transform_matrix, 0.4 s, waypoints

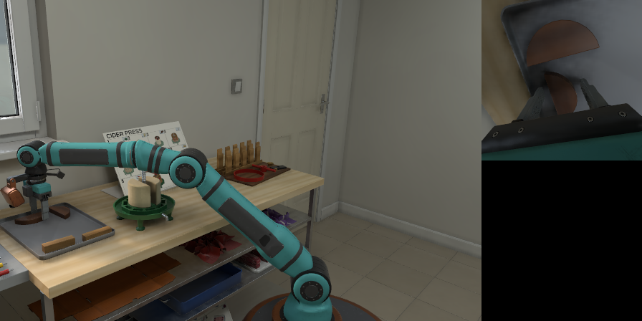R 792 678 27, 0 0 -100, -99 -17 0, 69. Base. Camera -733 1117 671, 70 -66 -28, -68 -74 4
matrix: 0.165 -0.986 0.001 0.792 -0.986 -0.165 0.001 0.678 -0.001 -0.001 -1.000 0.027; gripper: 0.069
base: 0.000 0.000 0.000

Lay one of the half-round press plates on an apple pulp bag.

matrix: 0.173 -0.985 -0.006 0.792 -0.985 -0.173 0.002 0.678 -0.003 0.005 -1.000 0.022; gripper: 0.032
